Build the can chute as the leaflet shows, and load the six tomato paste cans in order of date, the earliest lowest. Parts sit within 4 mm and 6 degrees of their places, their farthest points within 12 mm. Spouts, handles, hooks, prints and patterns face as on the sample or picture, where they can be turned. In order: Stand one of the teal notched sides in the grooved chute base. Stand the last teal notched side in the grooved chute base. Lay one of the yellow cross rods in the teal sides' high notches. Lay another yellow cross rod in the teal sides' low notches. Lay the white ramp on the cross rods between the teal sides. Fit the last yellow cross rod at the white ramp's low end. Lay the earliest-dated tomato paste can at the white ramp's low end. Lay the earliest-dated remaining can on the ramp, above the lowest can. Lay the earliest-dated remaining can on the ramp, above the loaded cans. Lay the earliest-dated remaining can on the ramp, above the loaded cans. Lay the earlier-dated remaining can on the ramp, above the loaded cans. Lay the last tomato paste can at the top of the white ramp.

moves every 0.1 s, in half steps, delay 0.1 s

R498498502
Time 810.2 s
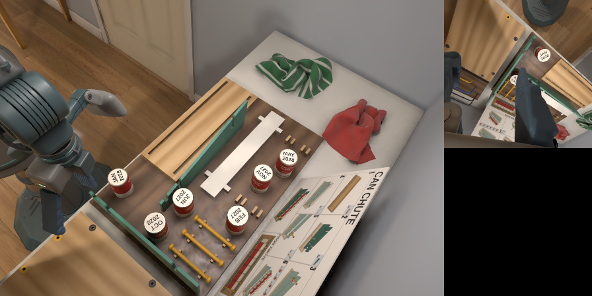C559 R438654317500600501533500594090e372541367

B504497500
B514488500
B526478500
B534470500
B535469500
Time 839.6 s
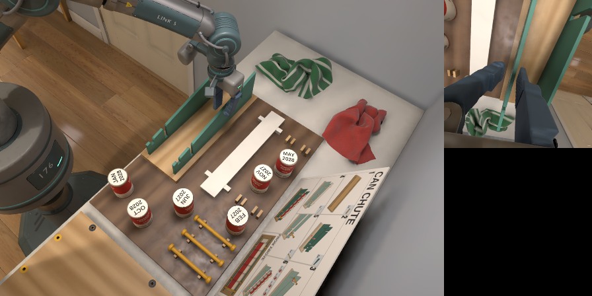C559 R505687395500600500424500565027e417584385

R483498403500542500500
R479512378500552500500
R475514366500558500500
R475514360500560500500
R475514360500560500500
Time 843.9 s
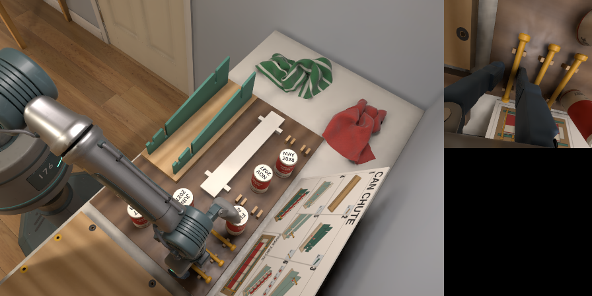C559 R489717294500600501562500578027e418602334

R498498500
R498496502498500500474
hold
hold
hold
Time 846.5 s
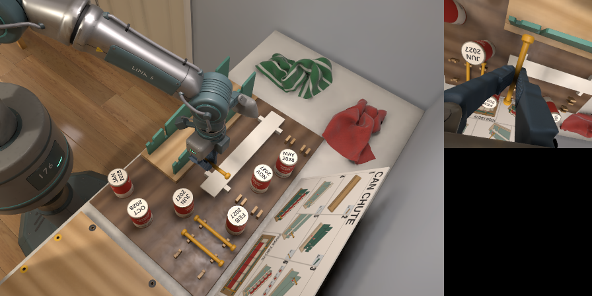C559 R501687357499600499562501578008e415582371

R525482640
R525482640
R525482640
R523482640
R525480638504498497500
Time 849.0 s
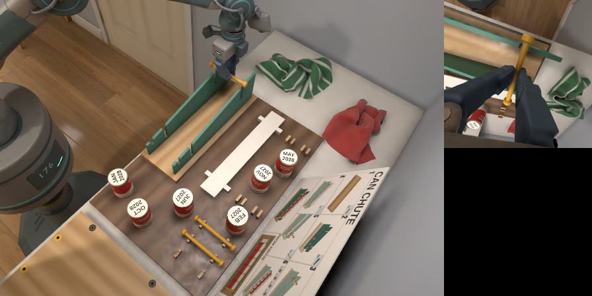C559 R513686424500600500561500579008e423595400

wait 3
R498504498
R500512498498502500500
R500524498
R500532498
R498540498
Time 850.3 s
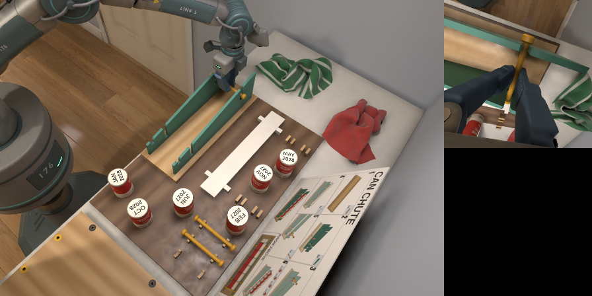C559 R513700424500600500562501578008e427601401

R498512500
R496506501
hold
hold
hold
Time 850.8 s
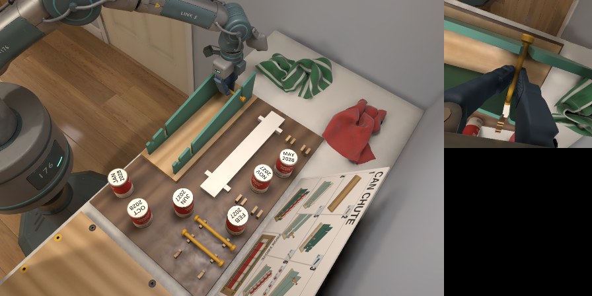C559 R513703424500600499562501578008e427602401

hold
hold
R498500498502500500512
hold
hold
R496500501500500502500
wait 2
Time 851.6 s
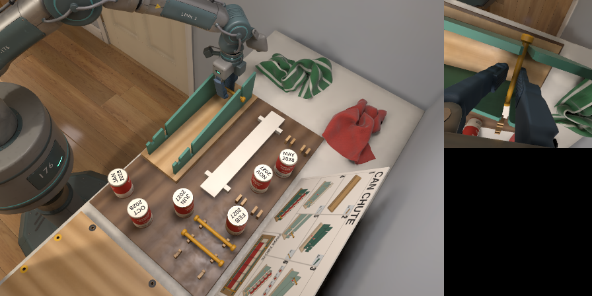C559 R513703424500600500562501578020e428602401

R498492498
R500488500
R500472502
R498448502
R498424500
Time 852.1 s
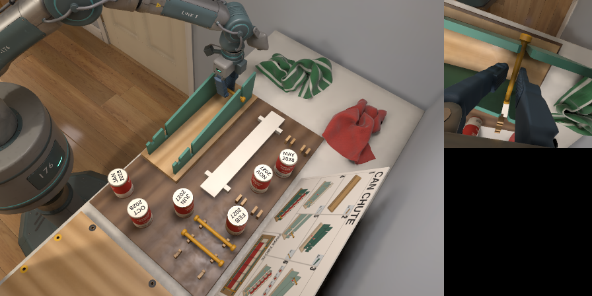C559 R514700424500600500562501578020e427601401

R496410499
R495414491500500500506
R493430479
R491456453
R487484423
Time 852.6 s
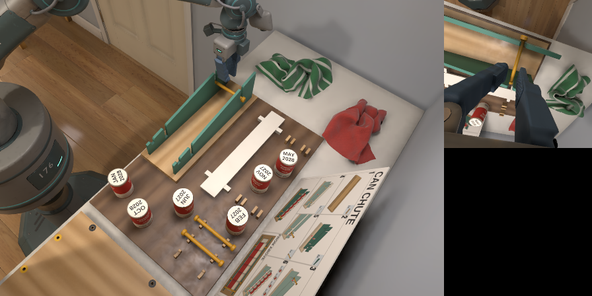C559 R513681422500600500562500578026e423594398

R483504393
R478516372
R477520360
R476520354
R478520354
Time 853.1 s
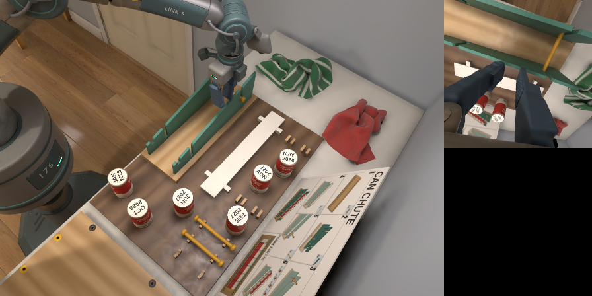C559 R509684389500600500562500578026e419587383

R478520354
R476520354
R476520354
R476520354
R478520356
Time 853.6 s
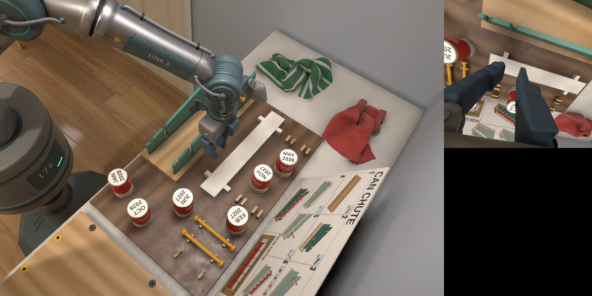C559 R504690352500600501562500578026e418586366

R478520356
R478520356
R477520360
R480520368
R483522389
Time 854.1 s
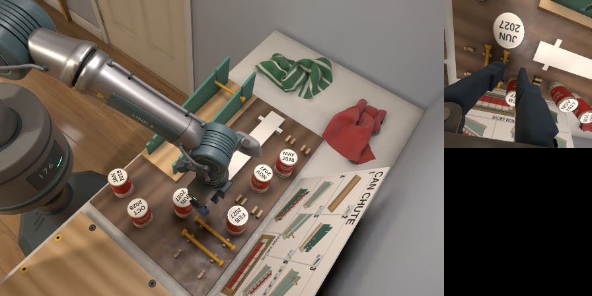C559 R500695319500600501562500578026e418592348

R487524419
R489524451
R495520477
R497516494
R500508500
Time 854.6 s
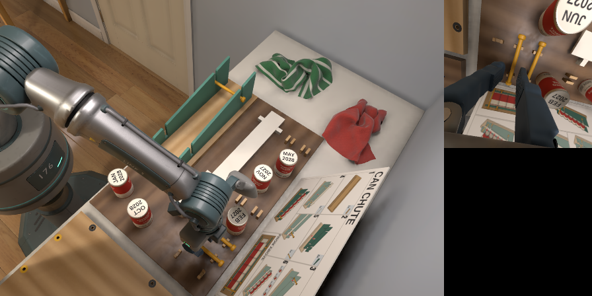C559 R498702303500600500562500578026e419598341

R498502502
hold
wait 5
R498498502
R499498504
hold
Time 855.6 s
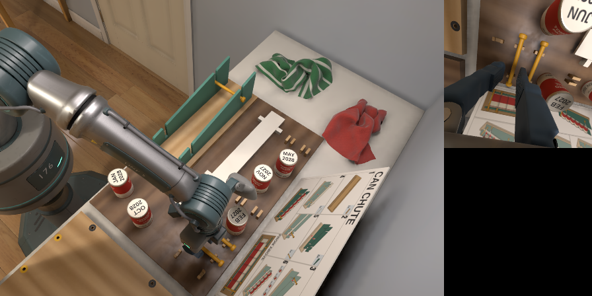C559 R498703303500600500562500578026e419598341

hold
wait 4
R498502502
R498510502
R496526503
R496542503
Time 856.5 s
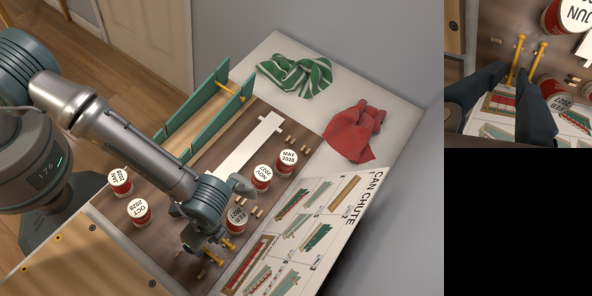C559 R498704304500600500562500578026e420599341

R496550503
R494550503
R494540499
R492528497
R494512497
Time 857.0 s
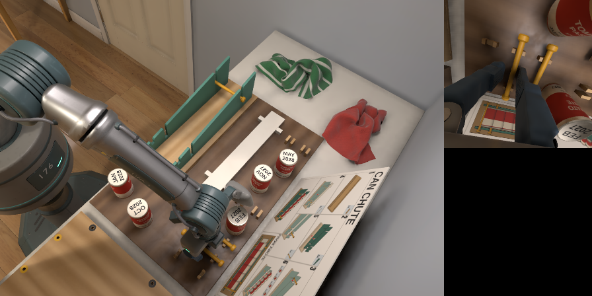C559 R497716304500600500562500578026e422603340

R494504499
hold
hold
R498496502500500500474
hold
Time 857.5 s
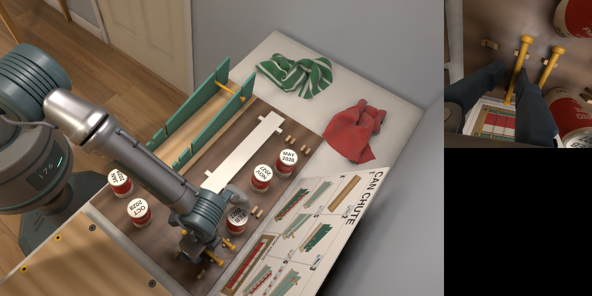C559 R496718303500600500562500578026e422604339

hold
hold
R500498502
hold
hold
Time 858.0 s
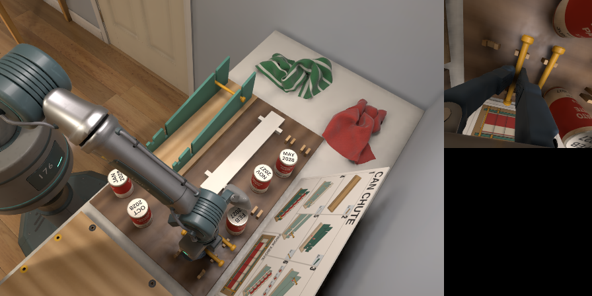C559 R496718303500600500562500578008e422604339

hold
R498492502
R498482502
R498460502
R498438502
R498418502
R497412505
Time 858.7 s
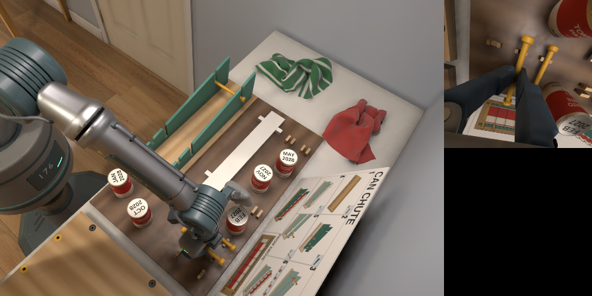C559 R496709303500600500562500578008e419598341

R494420517
R491438534
R482462563
R474476590
R468486620
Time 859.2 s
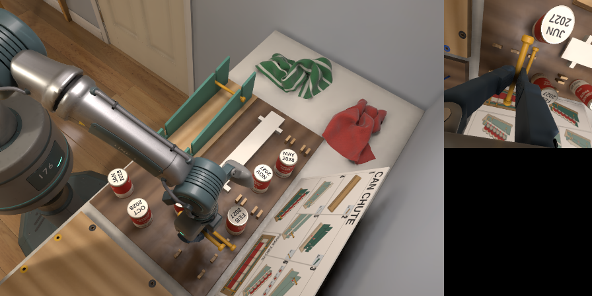C559 R494694312500600500562500578008e414587349

R464488634
R461490643
R461490643
R461490643
R461492641
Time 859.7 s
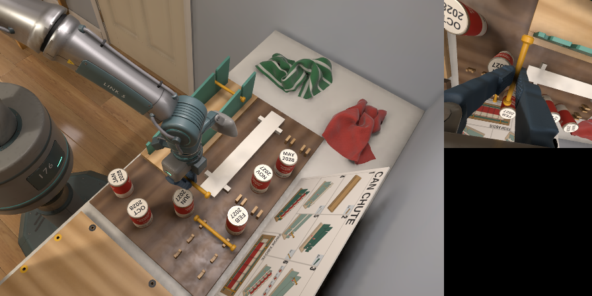C559 R485691346500600499562501578008e405574366

R464494632
R466496620
R474506592
R482516563
R491522534
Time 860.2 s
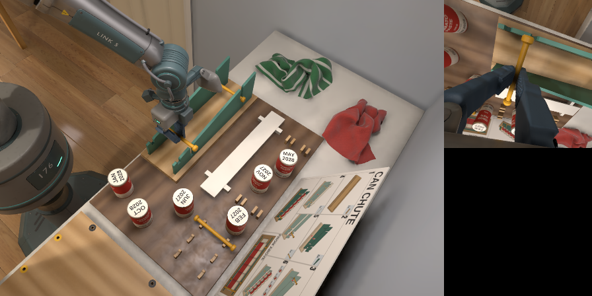C559 R477692376500600499562501578008e400570378

R496520513
R496514503
hold
R498500500
hold
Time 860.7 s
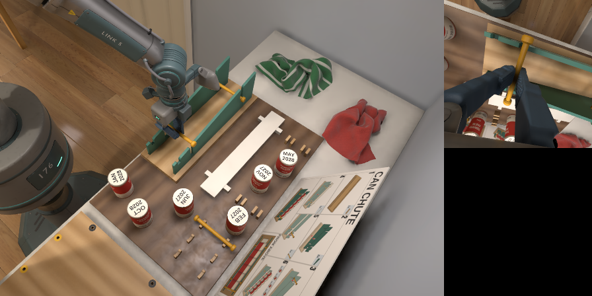C559 R476696378500600500562500578008e402571378

hold
R498498498
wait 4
R495498497
hold
hold
R498496498
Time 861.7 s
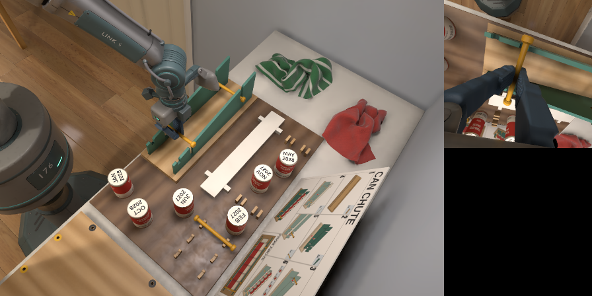C559 R476696378500600500562500578008e402571378

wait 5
R498504500
R498512500
R498524500
R498532500
R498538500
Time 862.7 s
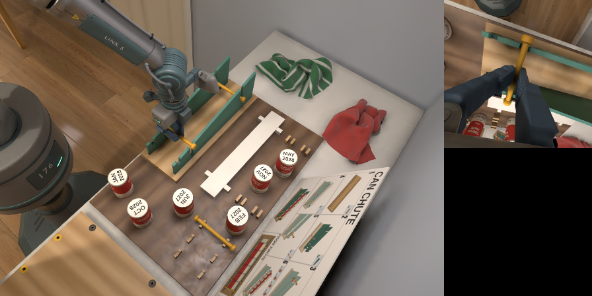C559 R476701378499600500562501578008e404573378

R496542499500500498500
R498542498
R498538498
R498530498
R498522498
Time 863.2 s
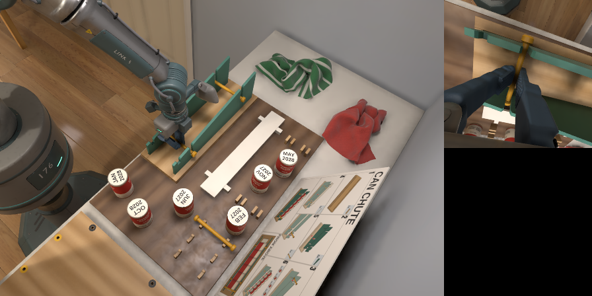C559 R476712378500600500562500578008e410577378

R496512499
R498504500
R498500500
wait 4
R498500500500500500512
hold
hold
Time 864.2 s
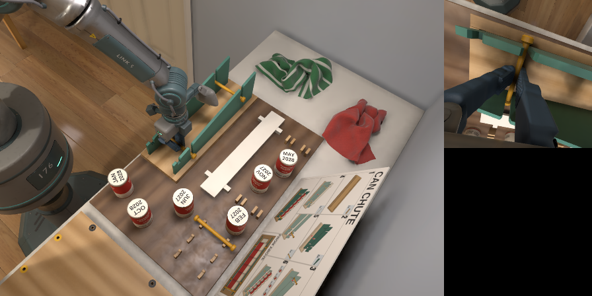C559 R476713378500600499562500578008e411578378

hold
hold
hold
R498494500
R500488502
R500470502
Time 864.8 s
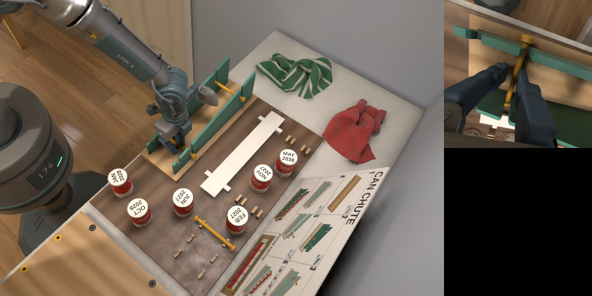C559 R476713378500600500562500578020e411578378

R500446500
R498424500
R498410500
R504414497500506500540
R514428496500514500540
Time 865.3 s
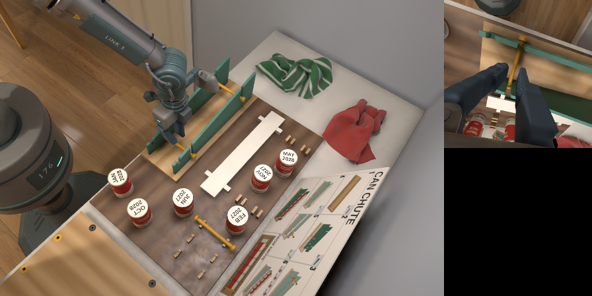C559 R477693378500600499564500577020e401571379

R531454494500528502540
R555478490502546500540
R577496487502562500537
R591502485500574500500
R599502484500582500500
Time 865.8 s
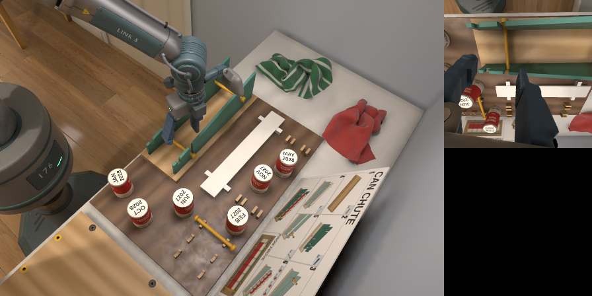C559 R495690376499600500593501537071e410577377

R601502484500584498500
R600502482499584496500
R601502484499584496500
R599504484500582498500
R595506485500578498500
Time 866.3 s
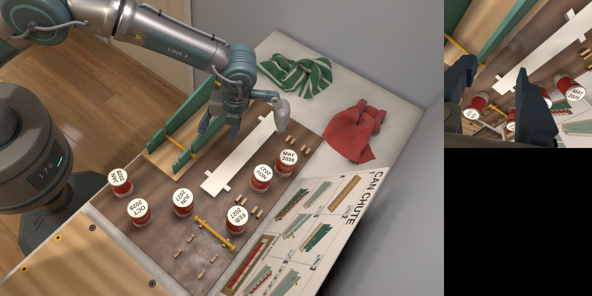C559 R519691373499600500596501472071e428597376

R581516487500566498500
R559530490500550498500
R535542493500532498500
R516544496
R504536497499504496500
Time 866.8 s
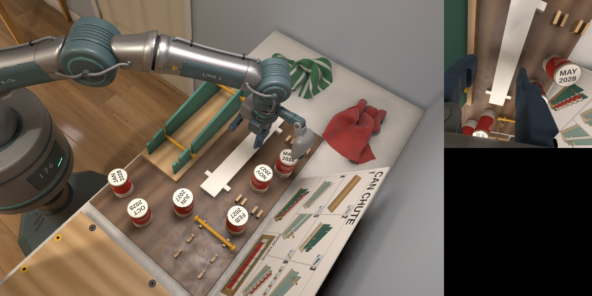C559 R533700371499600500578501437071e439619374

R498522498
R498508498
R498500498500500500500
hold
hold
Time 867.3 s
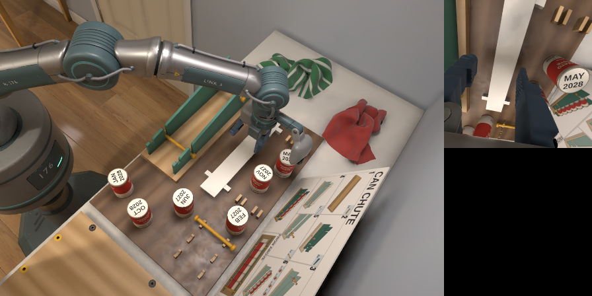C559 R533703370500600500577500437071e439620374

hold
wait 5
R496502499
R496510499
R496528499
R496542499
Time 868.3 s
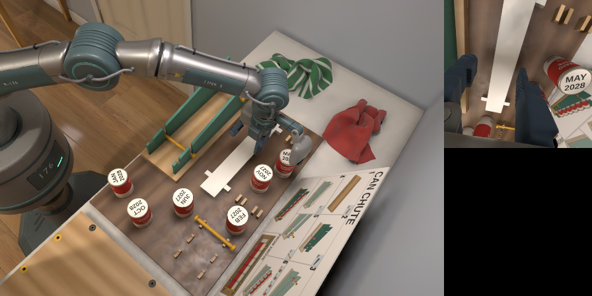C559 R533705370500600500577500437071e439621374

R494552499
R494550499
R492540501500500500500
R490528503
R492512503
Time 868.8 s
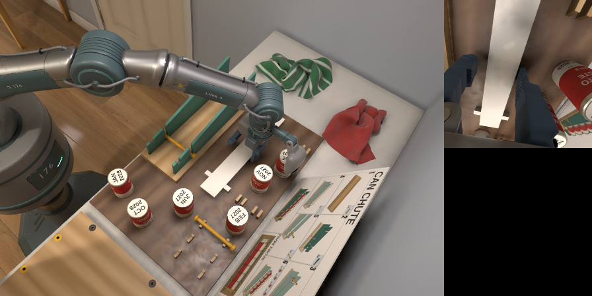C559 R532717371499600500577500437071e441625375

R492502503
hold
hold
hold
R498498498500500500460
R496498499500500500460
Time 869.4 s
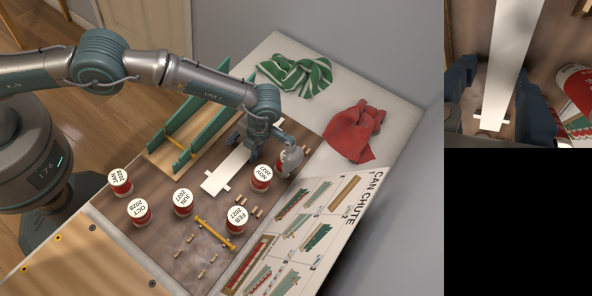C559 R532718371499600500577500437071e441625375

R496496499500500500460
R496496499500500500460
R498496498500500500490
R496496499500500500490
R496494499500500500490
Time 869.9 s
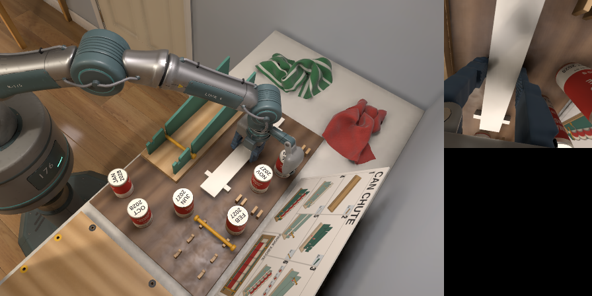C559 R532718371499600500577500437053e441625375

hold
hold
hold
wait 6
R496488501
R496478501
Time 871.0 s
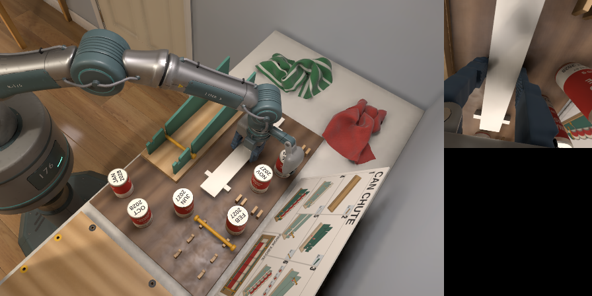C559 R532718371499600500577500437053e441625375

R496450499
R496424499
R496394499
R494380501
R492382501502500500500
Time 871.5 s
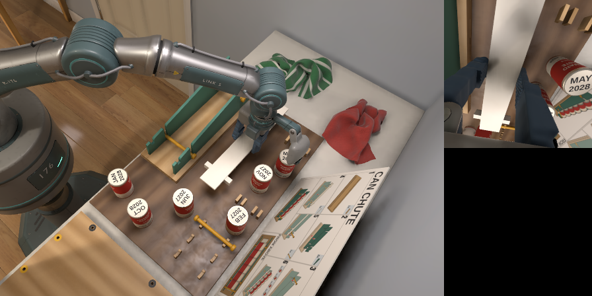C559 R532695371500600500578500437053e438616375

R488396504
R477426509502500498500
R466452519504500497500
R448478529505500495500
R435490537507498495500
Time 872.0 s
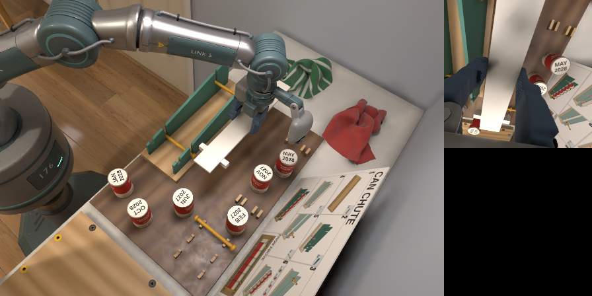C559 R526682375502600502577500437053e430601376

R425494543507498493500
R421496543509498495500
R419496544509498495500
R421498543509498495500
R429500542507500495500
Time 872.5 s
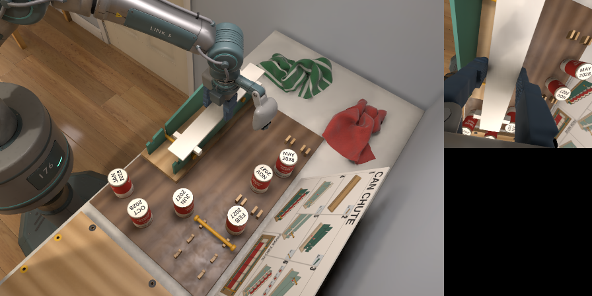C559 R505682387508599510578499438053e413580379

R438506537508500497500
R455514528506500497500
R469522521506498497500
R484526512
R493524505
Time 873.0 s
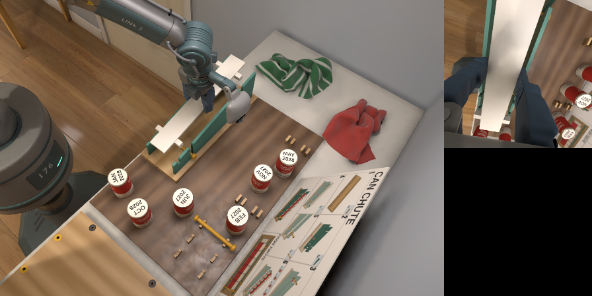C559 R497686393511598514579500438053e407574381

R498516502
R498508500
hold
hold
hold
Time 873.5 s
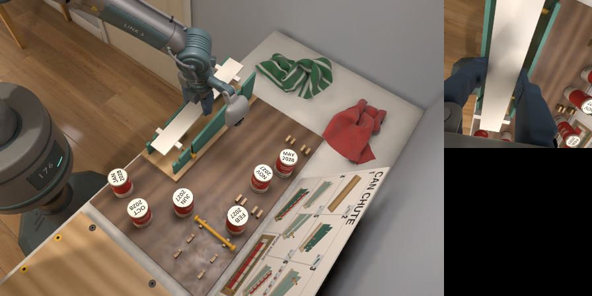C559 R497689393511598514579500438053e408575381

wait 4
R500496500
hold
hold
R496498499
hold
hold
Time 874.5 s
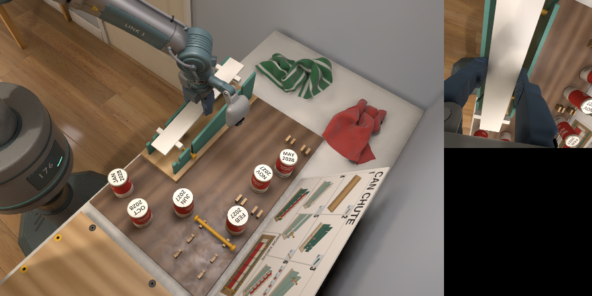C559 R497689393511598514579500438053e408576381

hold
R498496498
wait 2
R500502500
R500508502500500502500
R503520504
R503530506
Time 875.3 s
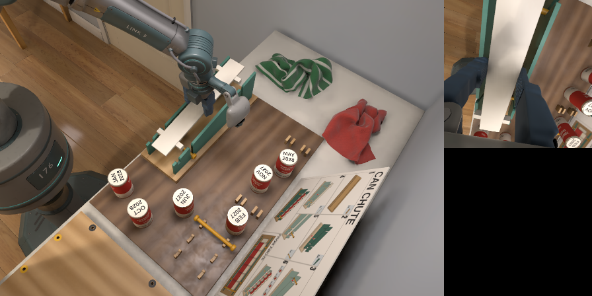C559 R498692394510599514579501438053e410577381

R501538506
R501540506
R503540504
R503536504
R502528502
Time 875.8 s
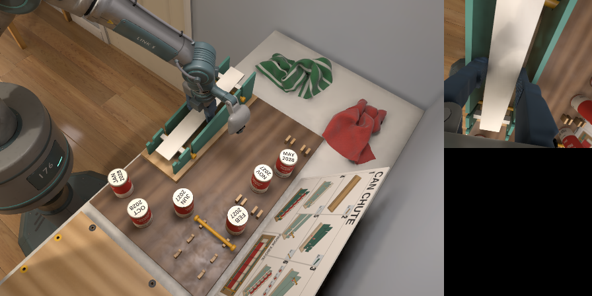C559 R499702395509599514579501438053e415582382

R502522500
R500512500
hold
R498498498
hold
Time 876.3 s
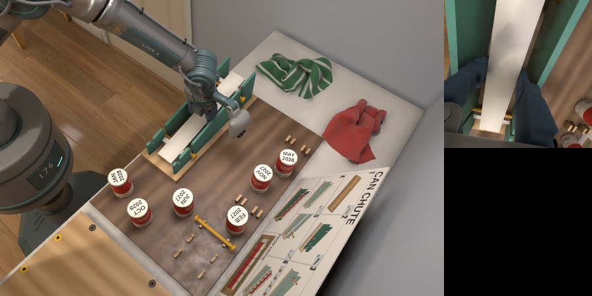C559 R500706396510599514579501438053e417584383

hold
hold
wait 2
R500498498500500500510
R500498498500500500503
R498496498
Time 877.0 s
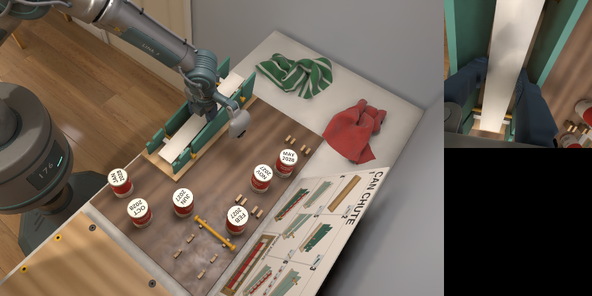C559 R500706395510599514579501438062e417584382

R496492499
R495482497
R495458493
R492436489
R488416488
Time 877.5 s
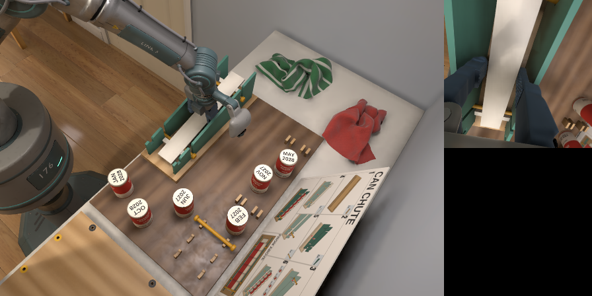C559 R499699394510599514579501438056e414581382

R488412484498498500470
R488426473496490501500
R492448457494480503500
R496476430493462505500
R499496403489444508500
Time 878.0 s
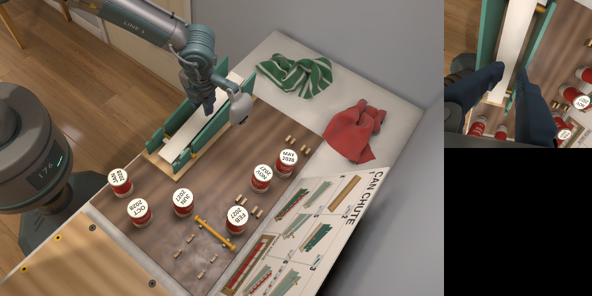C559 R498684385507599511587500450026e408576378

R500510381485430506500
R500512367480422505500
R501512361480418503500
R503512360480418501500
R505512360479418497500
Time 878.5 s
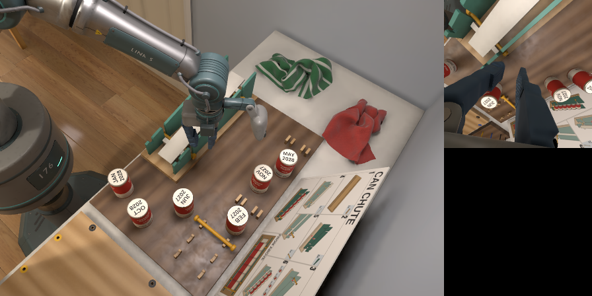C559 R499687356499600500600501508026e413581367

R505514362479418493500
R506516368481422491500
R506520380484428488500
R507530404488442489500
R505540433491460493500
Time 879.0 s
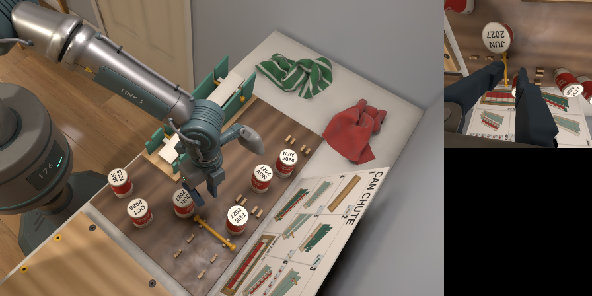C559 R501693321512599488570500572026e413583356

R505546463493478495500
R504542483497490496500
R501530496
R500516500
hold
